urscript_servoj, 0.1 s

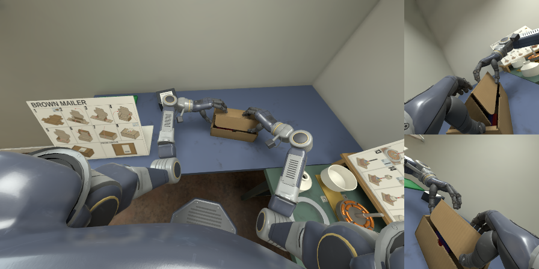R joints 9 13 4 95 59 -66 -50, 541 -120 910, 34 47 -82, 69 46 55, 62, tips 15 5 124, 21 83 125, 4 80 125, -12 77 122, -28 90 109. L joints -10 33 27 65 66 -90 -76, 550 27 908, 7 -68 -73, -31 68 -67, 81, tips 15 1 124, 21 -95 126, 4 -95 125, -12 -96 121, -28 -96 107. Torso joints 580. Base. Head 12 57. Camera 101 14 1427, 53 11 -84, 20 -98 0
servoj([0.1614, 0.2214, 0.0620, 1.6624, 1.0231, -1.1500, -0.8685]) # right
rq_move(90) # right
set_thumb([0.015, 0.005, 0.124]) # right
set_index([0.021, 0.083, 0.125]) # right
set_middle([0.004, 0.080, 0.125]) # right
set_ring([-0.012, 0.077, 0.122]) # right
set_little([-0.028, 0.090, 0.109]) # right
servoj([-0.1830, 0.5729, 0.4675, 1.1311, 1.1443, -1.5695, -1.3231]) # left
rq_move(40) # left
set_thumb([0.015, 0.001, 0.124]) # left
set_index([0.021, -0.095, 0.126]) # left
set_middle([0.004, -0.095, 0.125]) # left
set_ring([-0.012, -0.096, 0.121]) # left
set_little([-0.028, -0.096, 0.107]) # left
set_torso([0.580])
set_base([0.000, 0.000, 0.0000])
set_head([0.2023, 0.9998])

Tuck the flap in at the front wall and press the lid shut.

servoj([0.1601, 0.2194, 0.0608, 1.6594, 1.0208, -1.1503, -0.8697]) # right
rq_move(133) # right
set_thumb([0.015, 0.010, 0.124]) # right
set_index([0.021, 0.077, 0.125]) # right
set_middle([0.004, 0.076, 0.125]) # right
set_ring([-0.012, 0.075, 0.122]) # right
set_index([0.021, -0.094, 0.126]) # left
set_ring([-0.012, -0.095, 0.122]) # left
set_little([-0.028, -0.096, 0.106]) # left
set_base([0.000, 0.000, -0.0001])
set_head([0.2033, 0.9997])
